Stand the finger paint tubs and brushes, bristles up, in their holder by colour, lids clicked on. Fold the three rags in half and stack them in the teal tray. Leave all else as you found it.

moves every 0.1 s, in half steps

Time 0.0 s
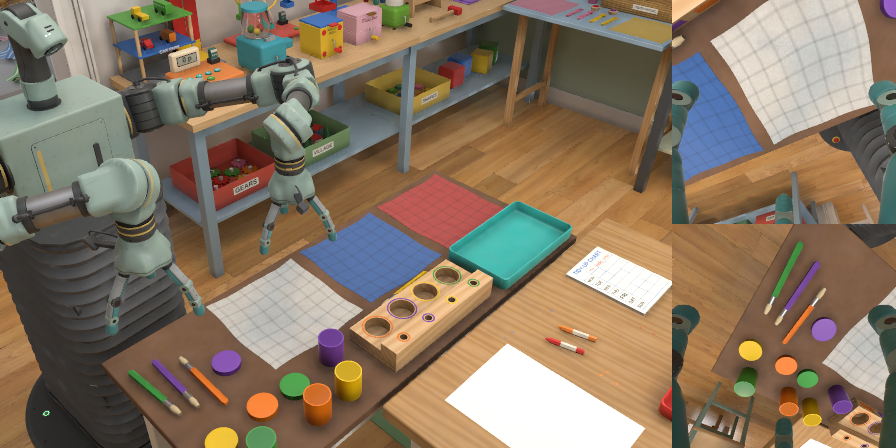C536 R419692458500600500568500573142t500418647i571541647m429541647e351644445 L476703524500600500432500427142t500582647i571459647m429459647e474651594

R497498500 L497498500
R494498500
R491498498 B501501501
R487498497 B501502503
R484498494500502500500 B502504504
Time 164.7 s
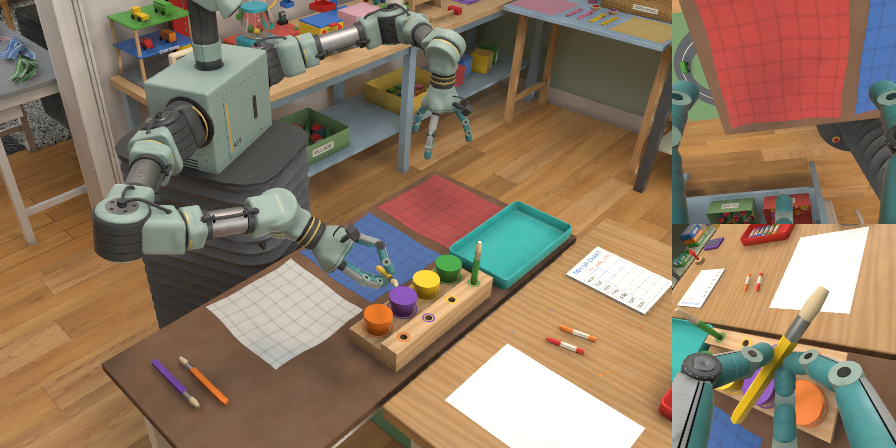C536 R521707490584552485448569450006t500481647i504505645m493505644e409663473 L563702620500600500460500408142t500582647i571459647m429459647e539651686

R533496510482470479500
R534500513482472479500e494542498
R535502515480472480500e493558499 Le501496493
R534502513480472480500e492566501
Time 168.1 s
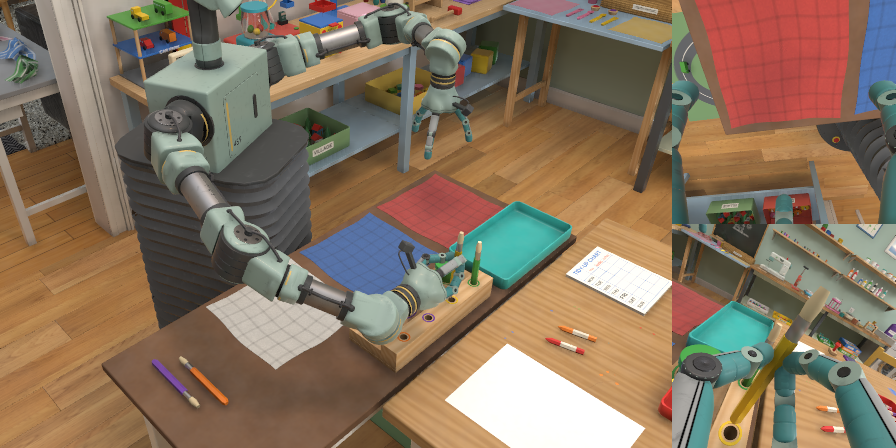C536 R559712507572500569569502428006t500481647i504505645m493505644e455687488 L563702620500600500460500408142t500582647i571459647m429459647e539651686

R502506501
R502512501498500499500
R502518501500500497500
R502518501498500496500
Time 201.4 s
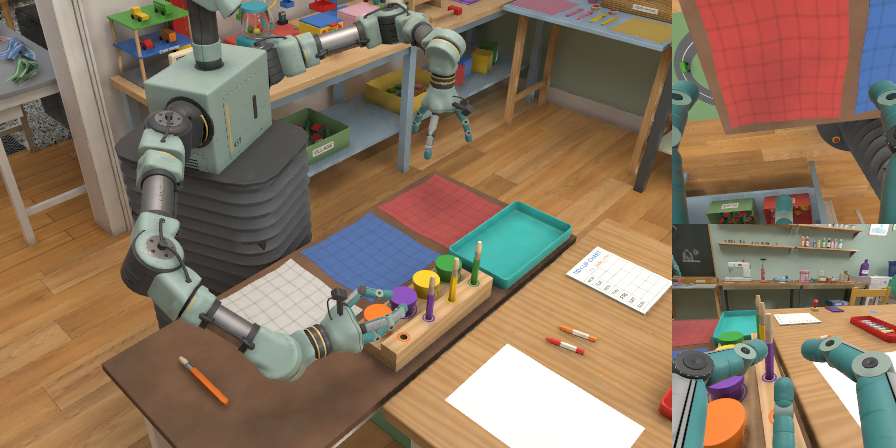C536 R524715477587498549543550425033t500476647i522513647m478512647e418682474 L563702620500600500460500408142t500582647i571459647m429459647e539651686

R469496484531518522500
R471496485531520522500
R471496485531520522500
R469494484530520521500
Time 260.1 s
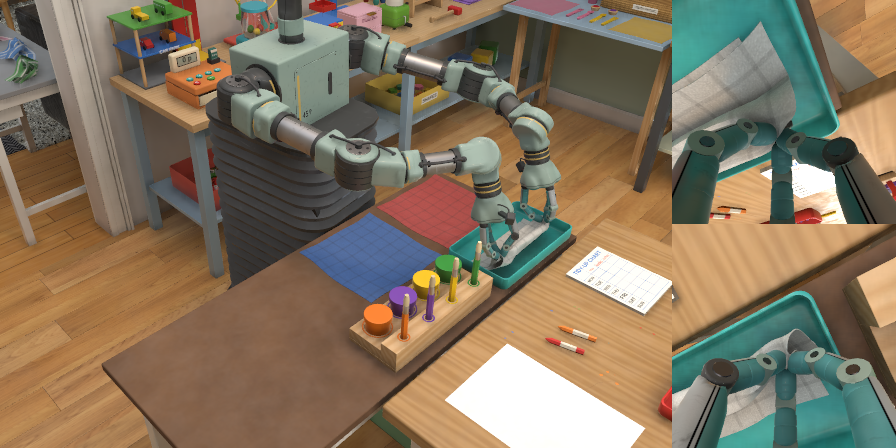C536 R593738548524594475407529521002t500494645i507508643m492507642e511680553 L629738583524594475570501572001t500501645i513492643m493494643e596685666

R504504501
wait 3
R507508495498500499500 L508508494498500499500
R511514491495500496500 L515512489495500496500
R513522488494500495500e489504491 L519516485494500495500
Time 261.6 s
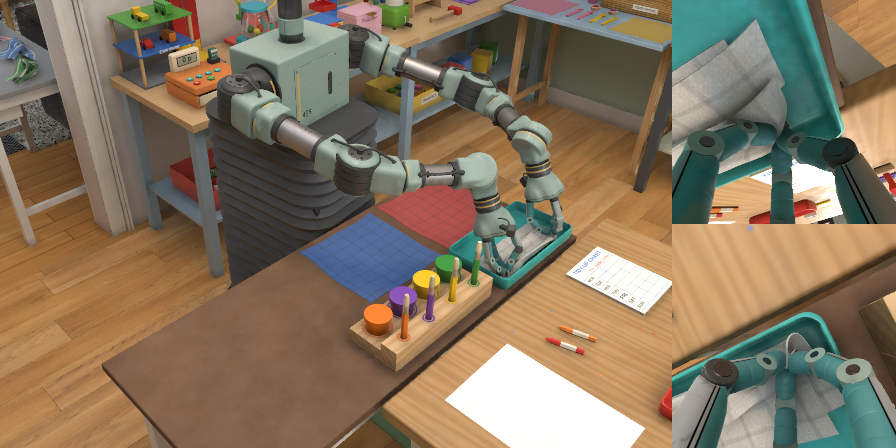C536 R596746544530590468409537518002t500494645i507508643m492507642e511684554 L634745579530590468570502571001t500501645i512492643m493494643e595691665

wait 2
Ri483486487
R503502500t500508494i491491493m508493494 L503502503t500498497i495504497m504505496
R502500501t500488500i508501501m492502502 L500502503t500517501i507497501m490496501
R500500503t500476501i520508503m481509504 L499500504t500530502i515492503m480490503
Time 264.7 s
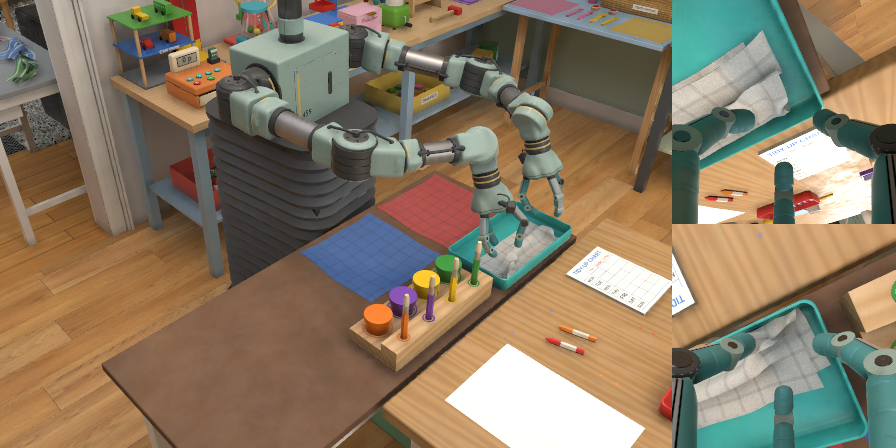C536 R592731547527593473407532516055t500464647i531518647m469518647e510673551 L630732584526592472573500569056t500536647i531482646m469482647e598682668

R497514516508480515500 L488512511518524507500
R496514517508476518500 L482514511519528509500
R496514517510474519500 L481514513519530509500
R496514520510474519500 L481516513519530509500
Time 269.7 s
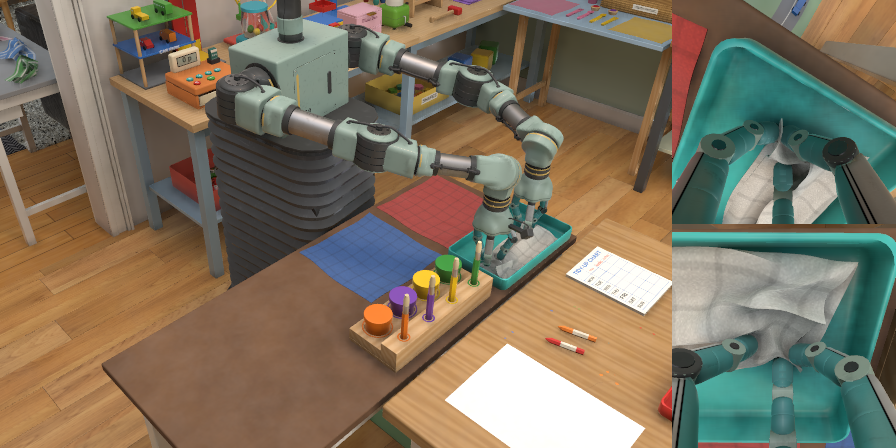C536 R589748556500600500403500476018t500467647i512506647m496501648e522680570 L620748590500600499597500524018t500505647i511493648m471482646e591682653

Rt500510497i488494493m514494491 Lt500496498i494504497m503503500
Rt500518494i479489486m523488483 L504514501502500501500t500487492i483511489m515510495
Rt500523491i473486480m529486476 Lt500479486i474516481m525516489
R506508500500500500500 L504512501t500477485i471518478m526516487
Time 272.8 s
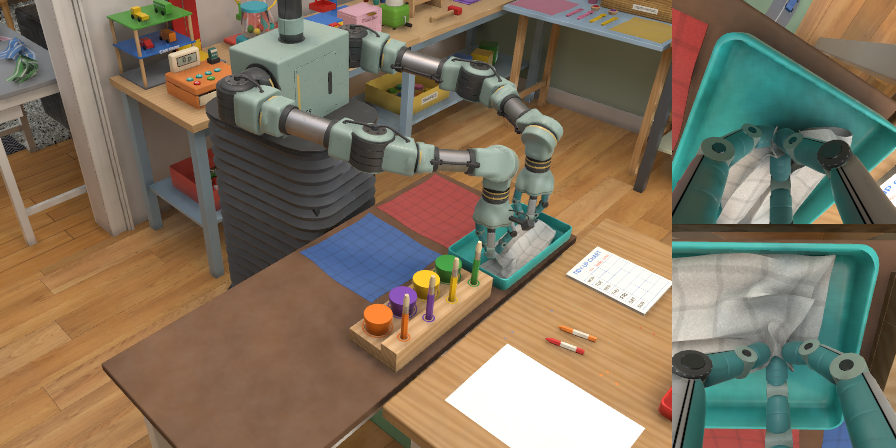C536 R589743556504600496403503476010t500479644i512500646m497494646e519677564 L621743589504600496597497524003t500500646i508490648m489490641e593679656

R509466489492502493500 L512466492492500493500
R509464489492502493500 L514462491491500492500
R511460488491500492500i471490481 L516460490491500492500
R512456489489500491500 L515456489489500491500
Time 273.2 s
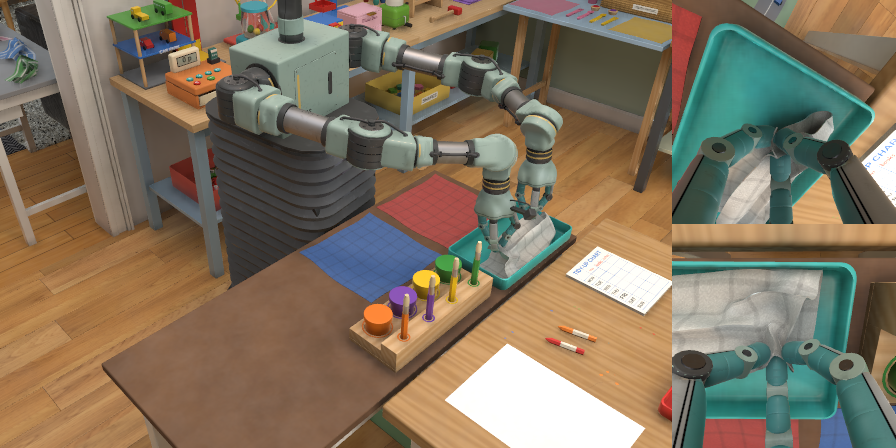C536 R590737555508599492403506476010t500479644i512500646m497494646e518672561 L622737587508599492597494524003t500500646i508490648m489490641e594676658

R513454485489500491500 L516454488489498491500
R514452483489500491500 L517452486489498491500
R517452483489500491500 L522452484491500489500
R519452482489500491500t500515493i471490480 L522454484491500489500
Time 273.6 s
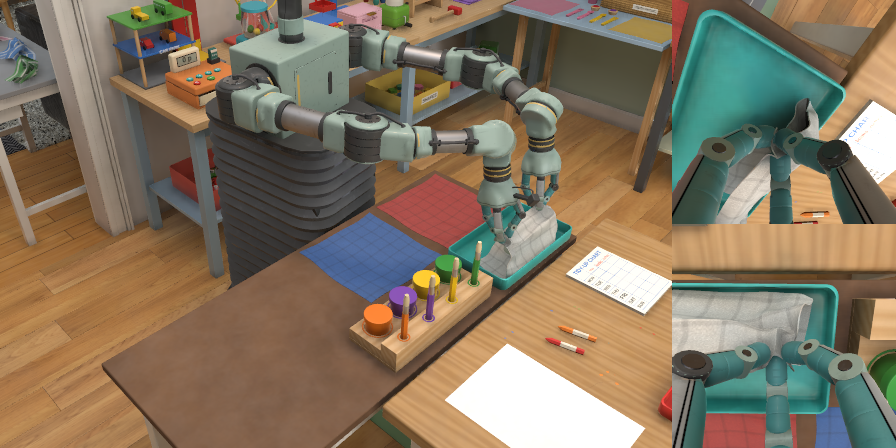C536 R592729553513598486404510475010t500479644i512500646m497494646e516667559 L625729585513598486596491525003t500500646i508489648m489490641e595673660

R519452482489500491500 L521452482489500488500
R517454480489500491500 L520454483489500491500
R516460482491500492500e489482485 L519460485491500492500
R515468486492500493500e491492486 L516468488492500493500
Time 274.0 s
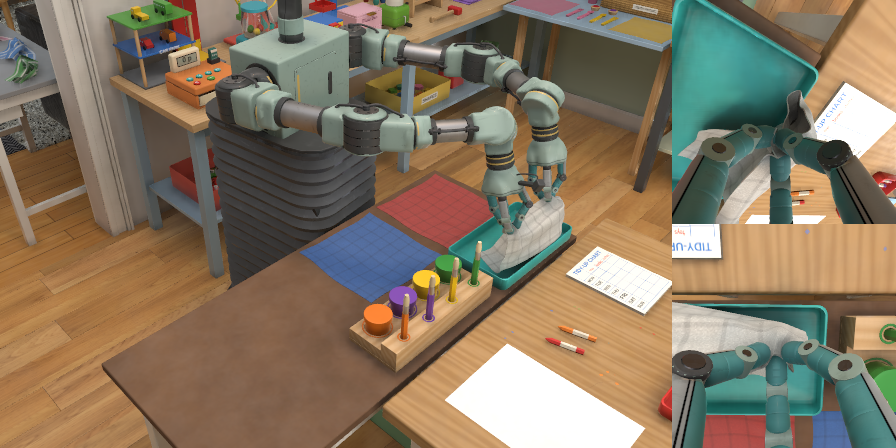C536 R595720549520596480404514474010t500479644i512500646m497494646e516663558 L628720581519596480596486525003t500500646i508489648m489490641e595669660

R511480491e488494487 L512480492
hold
hold
hold
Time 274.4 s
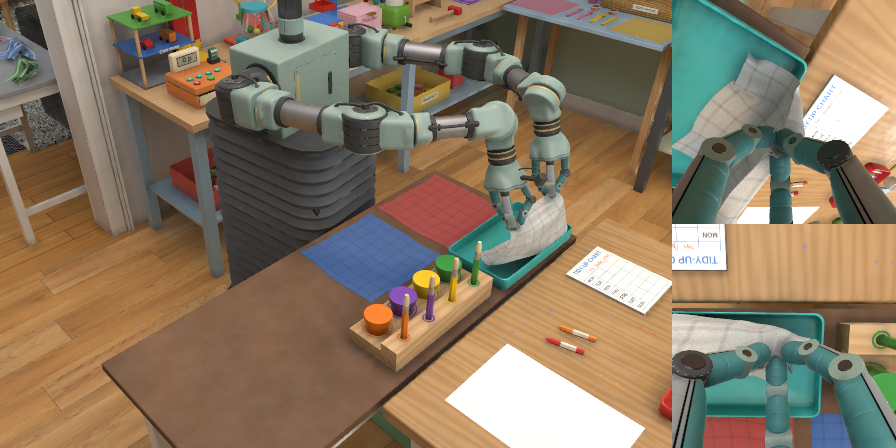C536 R596717548521595478405515474010t500479644i512500646m497494646e516662558 L629717580521595478595485525003t500500646i508489648m489489641e595668660

hold
hold
hold
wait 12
R497490503 L499492507
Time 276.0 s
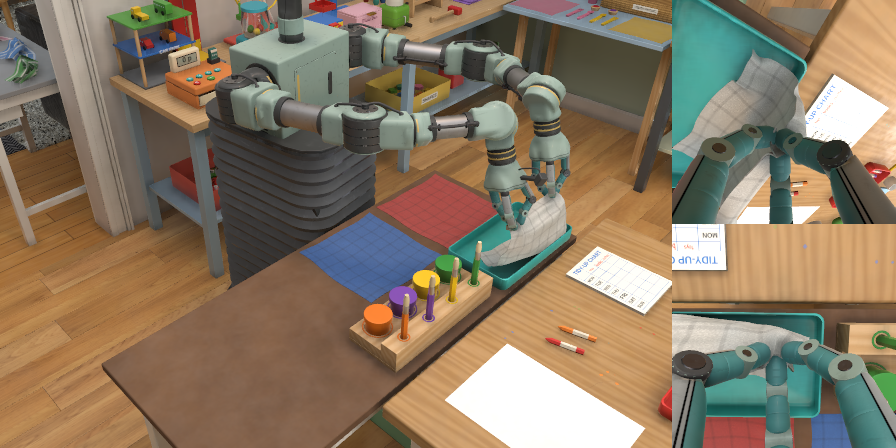C536 R596717548521595478405515474010t500479644i512500646m497494646e516662558 L629717580521595478595485525003t500500646i508489648m489489641e595668660

R492478509503500503500 L492478512503500503500
R483460517505500504500 L483462520505498504500
R477452520508502507500 L479452524508500507500
R475446523506500508500 L476448527508500507500
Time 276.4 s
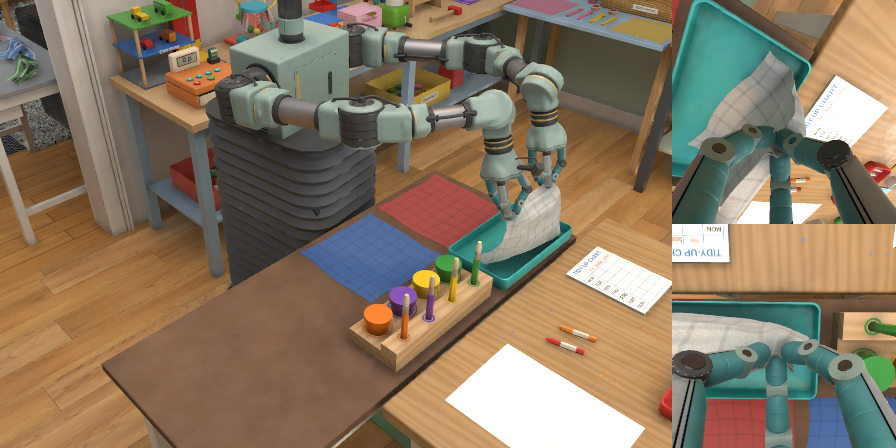C536 R594712551520596480404515474010t500479644i512500646m497494646e514658557 L626712582520596480596486526003t500500646i508489648m489489641e596664662

R473448525508500509500 L475446529506500508500
R471450528506500508500 L474450530506500508500
R468454531508502509500 L471454533509500508500
R465456534508500507500 L468458536509500508500
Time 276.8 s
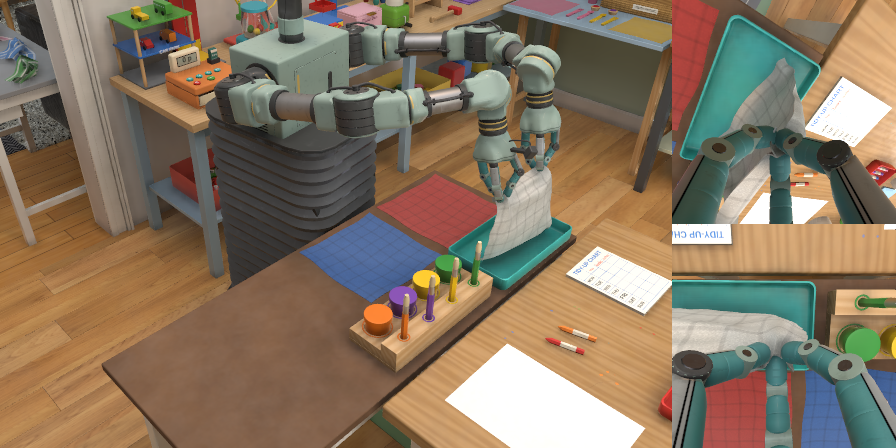C536 R588703555516597484404512475010t500479644i512500646m497494646e512651556 L621703587516597483596489525003t500500646i508489648m489489641e597657665

R464460535509500508500 L466462539509498508500
R464464538509500508500 L466464542509498508500
R463466539508500509500 L463466542509500508500
R463468539508500509500 L466466542509500508500
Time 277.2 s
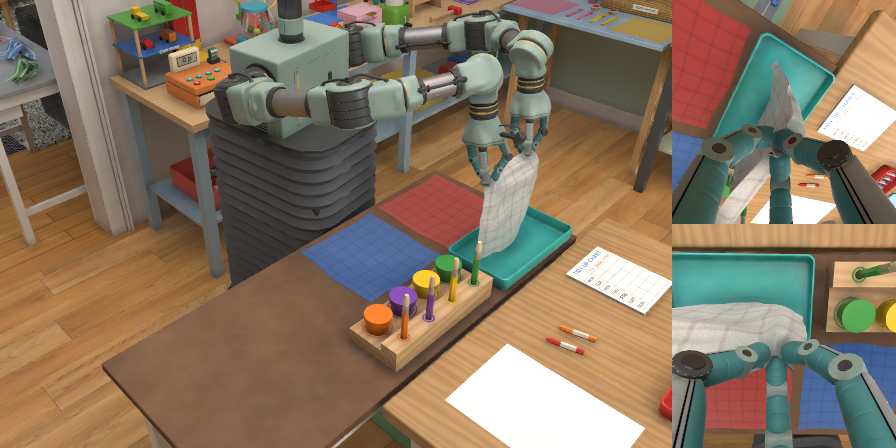C536 R582696562512599488404509475010t500479644i512500646m497494646e509646554 L614696594512599488597491525004t500500646i508489648m489489641e597652669

R466468536506500508500 L469470539506500508500
R471472530506502508500 L474474533506500508500
R479480524 L479482527
R488488514 L488490516505500504500
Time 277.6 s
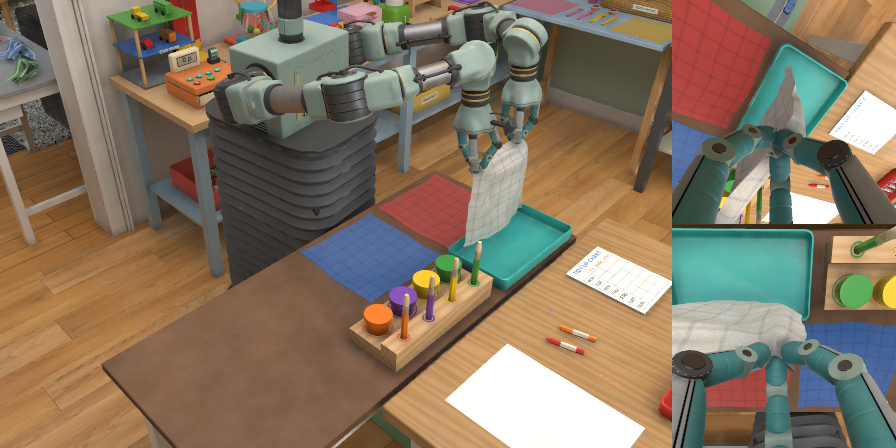C536 R576691568508599491403506476010t500479644i512499646m497494646e507642554 L608691600508599491597495524004t500499646i508489648m489489641e597648673

R495496506503500503500
hold
L504502501
hold
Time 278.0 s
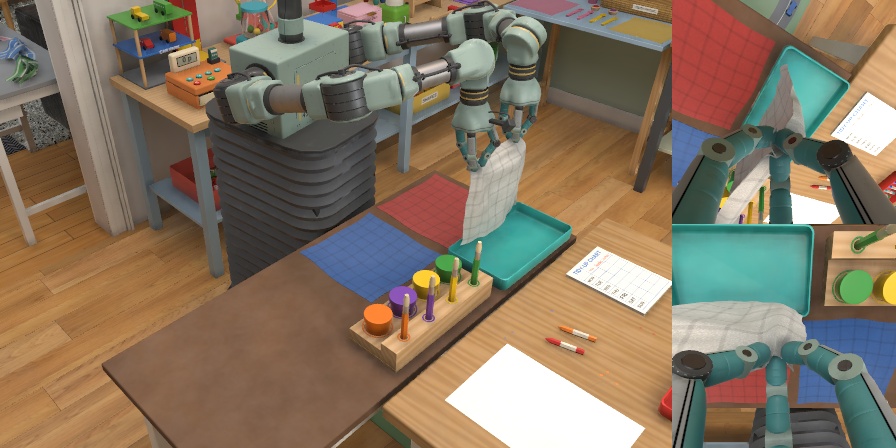C536 R575690568508599492403506476010t500479644i512499646m497494646e506641554 L608690600507599492597495524004t500499646i508489648m489489641e597647674

hold
hold
hold
hold
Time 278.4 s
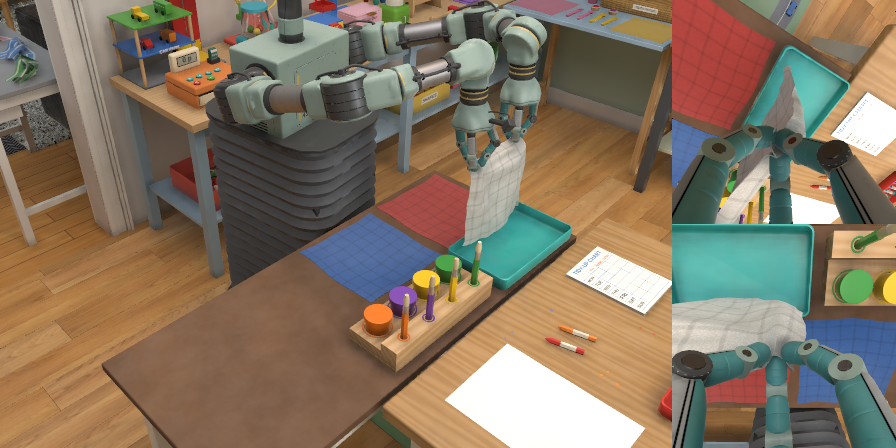C536 R575690568508599493403506476010t500479644i512499646m497494646e506641554 L608690600507599492597495524004t500499646i508489648m489489641e597647674

hold
hold
hold
hold
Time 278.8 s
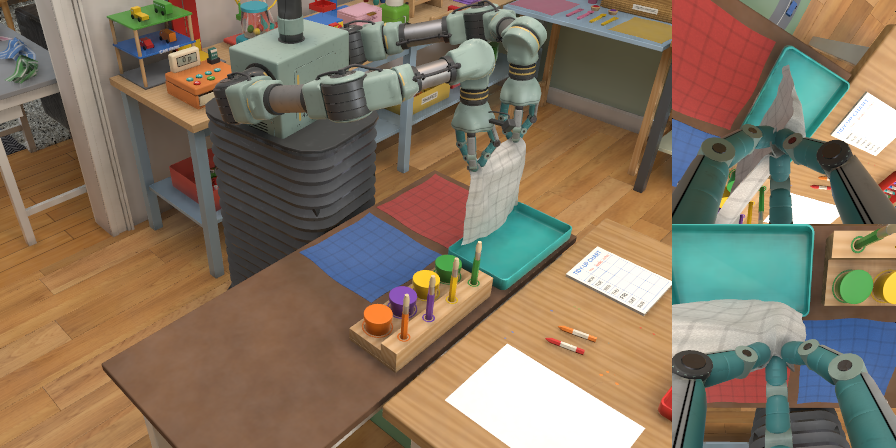C536 R575690568507599493403506476010t500479644i512499646m497494646e506641554 L608690600507599492597495524004t500499646i508489648m489489641e597647674

hold
hold
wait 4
R503506503 L502506507e501508498
R503512505 L499512513
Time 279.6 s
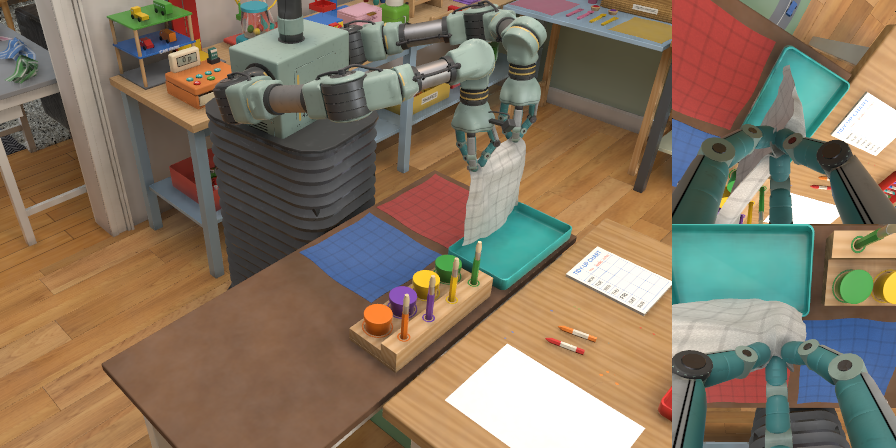C536 R575690568508599493403506476010t500479644i512499646m497494646e506641554 L608690600507599492597495524004t500499646i508489648m489489641e597648674

R503516508 L498516517
R505518510 L499518520
R505516507 L500516516
R506518505 L499518513
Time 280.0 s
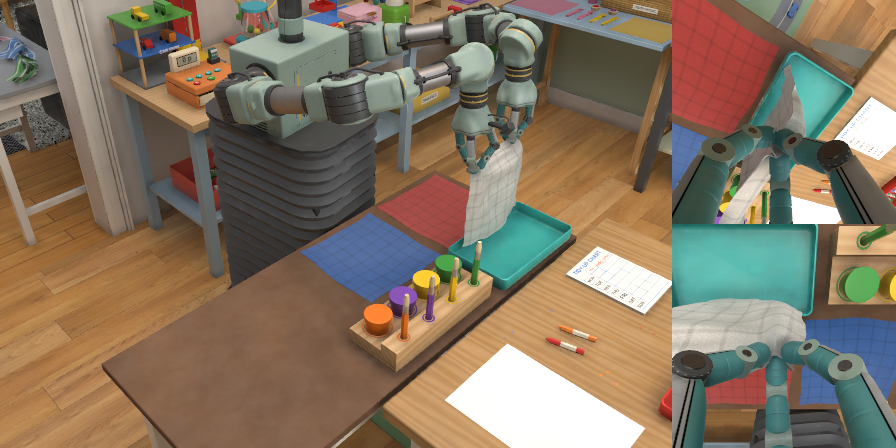C536 R575693570507599493403505476010t500479644i511499646m497494646e507643554 L607693603507599492597495524004t500499646i508489648m489489641e599650677

R504520501 L502520507
R506522500 L506522502
R507520495 L510522498
R509518492498500499500 L512520495
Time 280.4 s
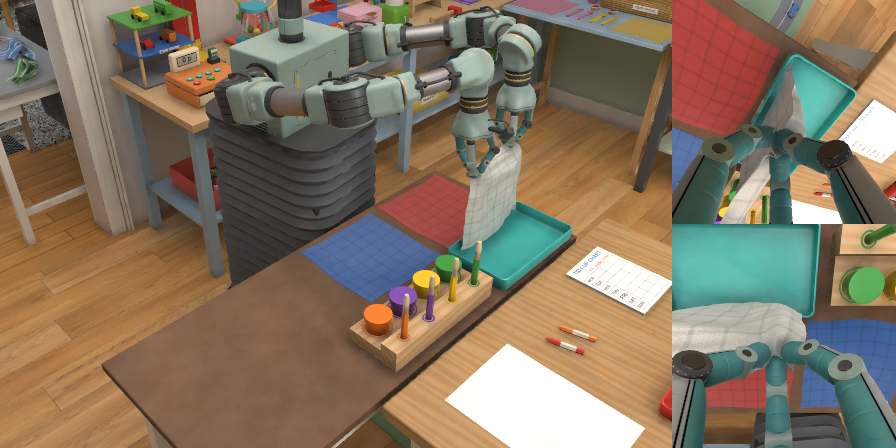C536 R576696570507599493403505476010t500479644i511499646m497494646e507645553 L607696603507599492597495524004t500499646i508489648m489489641e599652677

R511518491 L512518492498500499500
R512516489 L514518491
R513516488498500499500 L518518489497500497500
R516516488 L519518487
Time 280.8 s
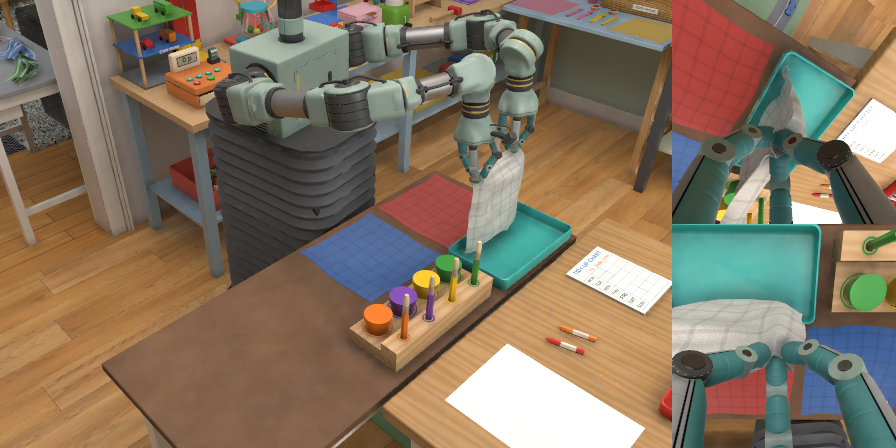C536 R577698568509599492403506476010t500479644i511499646m497494646e508646553 L609699601508599491597494524004t500499646i508489648m489489641e599654676

R516520488496500499500 L519518487497500497500
R516520485496500499500 L517520486
R516522485 L520520486497498497500
R517520483497500497500 L520522486497498497500
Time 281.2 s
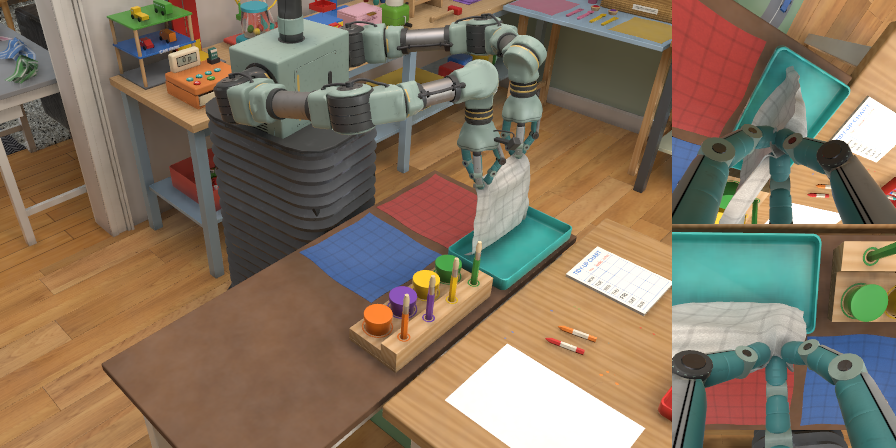C536 R579701566509599490403507476010t500479644i511499646m497494646e509648553 L611701599509599490597494524004t500499646i508489648m489489641e599656675

R517522483497500497500 L522522484
R519522482495500496500 L521524482498500496500
R519526482495500496500e493522486 L521524482497500495500
R520526480495500496500e493526486 L523526480
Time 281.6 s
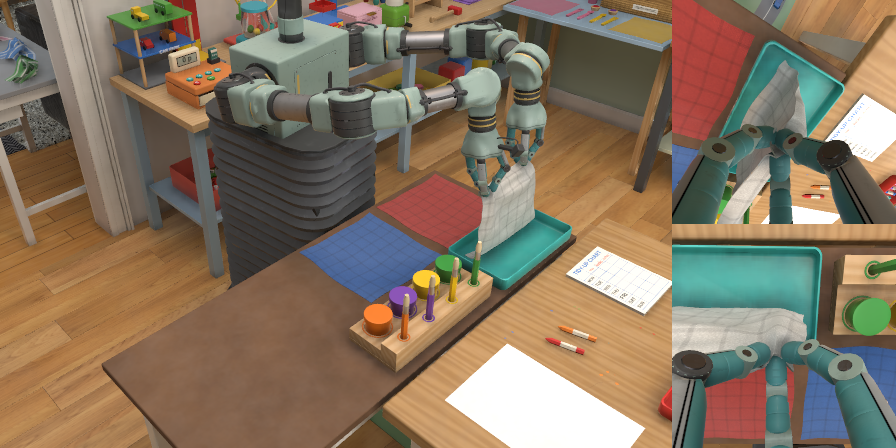C536 R582704563512599488404508475010t500479644i512499646m497494646e510651554 L614704596511599489597492524004t500499646i508489648m489489641e599658672

R520528480495502496500 L524526481495500496500
R523528480 L527528478495500496500
R524530479495500496500 L527530478494500495500
R524530479495500496500 L527532478
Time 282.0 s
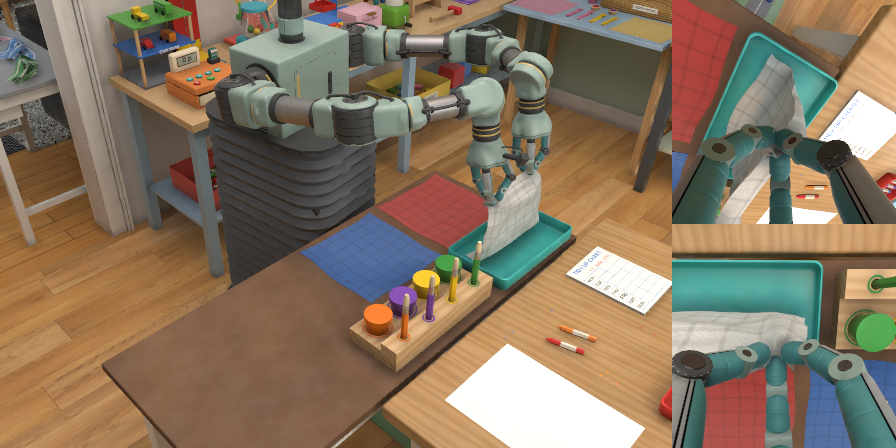C536 R586709560514598486404510475010t500479644i512499646m497494646e511655554 L618709592514598486596490525004t500499646i508489648m489489641e599661670

R523532477494500495500 L527532478495500496500
R523534477 L527534478494500495500
R524534476494500495500 L527536478494500495500
R524536476 L527536478494500495500
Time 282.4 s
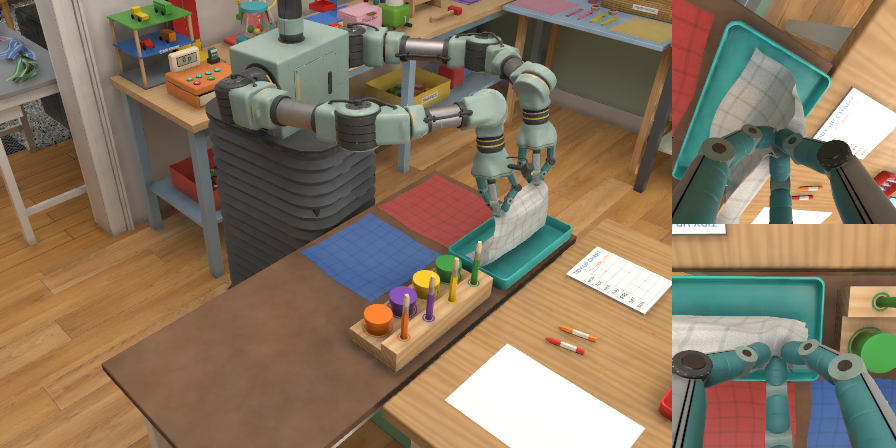C536 R589714556517597483404512475010t500479644i512499646m497494646e512658555 L622714588516597482596488525004t500499646i508489648m489489641e598665667

R523536477494500495500 L527534478494498495500
R523536477494500495500 L526536480494498495500
R524536479494500495500 L526536480495500493500
R524536479495500496500 L526538480497500495500
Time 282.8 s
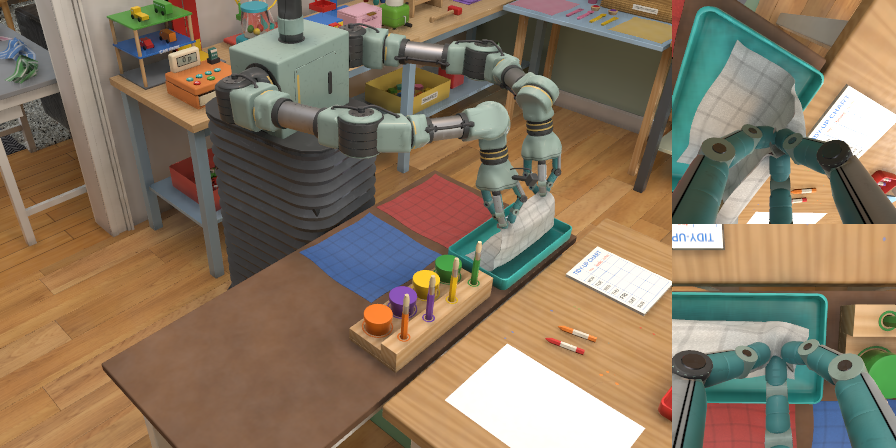C536 R593720552520596480404515474010t500479644i512499646m497494646e513663555 L626720584519596480596486525004t500499646i508489648m489489641e597669665

R523536480 L524536481
R520538480496500499500 L521536482497500497500
R517536480 L519534485497500497500
R516532485497500497500 L516530488
